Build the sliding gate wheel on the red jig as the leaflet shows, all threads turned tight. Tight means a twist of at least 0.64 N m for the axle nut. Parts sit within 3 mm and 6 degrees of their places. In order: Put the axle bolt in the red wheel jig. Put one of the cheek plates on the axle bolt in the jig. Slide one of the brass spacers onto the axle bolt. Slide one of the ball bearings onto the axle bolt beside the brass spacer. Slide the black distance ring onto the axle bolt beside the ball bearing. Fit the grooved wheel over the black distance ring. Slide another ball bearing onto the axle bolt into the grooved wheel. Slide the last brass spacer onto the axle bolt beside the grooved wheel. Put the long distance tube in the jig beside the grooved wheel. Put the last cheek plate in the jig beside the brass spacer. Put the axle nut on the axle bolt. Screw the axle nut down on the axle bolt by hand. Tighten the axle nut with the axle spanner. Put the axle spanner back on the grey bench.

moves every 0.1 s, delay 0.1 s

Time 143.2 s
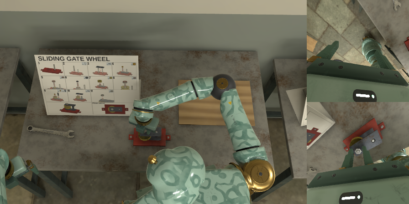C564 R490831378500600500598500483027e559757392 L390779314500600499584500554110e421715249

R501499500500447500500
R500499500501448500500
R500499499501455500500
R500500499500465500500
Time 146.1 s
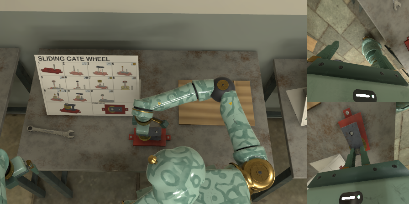C564 R490831378500600500469500405016e561766393 L390779314500600499584500554110e421715249

R500500500500552500500
R500500500500553500500
R500500500500553500500
R500500500500553500500e502516501
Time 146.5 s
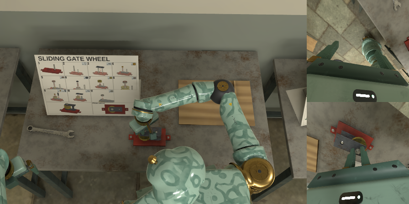C564 R490831378500600500416500446016e561770394 L390779314500600499584500554110e421715249

R501501500500553500500
R501501500500553500500
R501501500500553500500
R501501500500553500500
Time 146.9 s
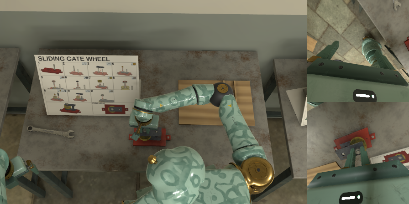C564 R490831378500600500403500523016e561776394 L390779314500600499584500554110e421715249

R501501500500552500500
R500501500500551500500
R500501500500544500500
R501501500500533500511
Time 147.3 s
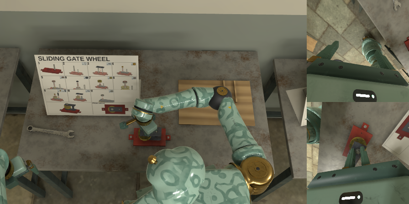C564 R490831378500600500452500588016e561783393 L390779314500600499584500554110e421715249

R501501500500519500500
hold
hold
R500499500500498500500
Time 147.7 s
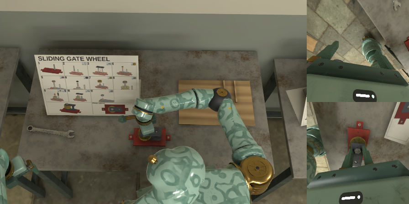C564 R490831378500600500468500595027e561784393 L390779314500600499584500554110e421715249

R500499500500492500500
R500500500500483500500
R500500499501467500500
R501499499501453500500e500489501
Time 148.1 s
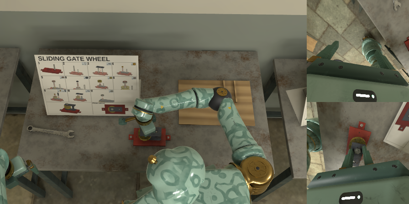C564 R490832378500600500443500582027e561782393 L390779314500600499584500554110e421715249

R500499500500447500500
R500499500500447500500
R500499500500447500500
R500499500500447500500
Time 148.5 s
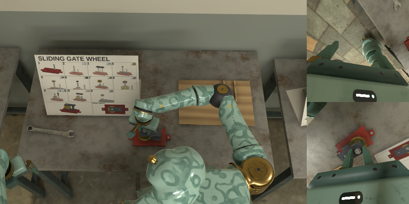C564 R490831378500600500401500516027e561776394 L390779314500600499584500554110e421715249

R500499499500447500500
R500499499500446500500
R500499500500446500500
R500499500500446500500
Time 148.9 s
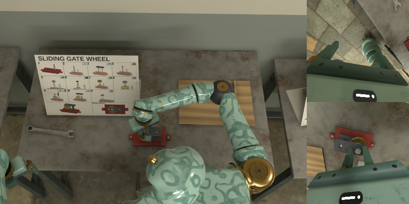C564 R490831378500600500414500448027e561771394 L390779314500600499584500554110e421715249

R501500500500446501500
R501500500500446501500
R500499500500447500500
R499499499500447500500e498492499
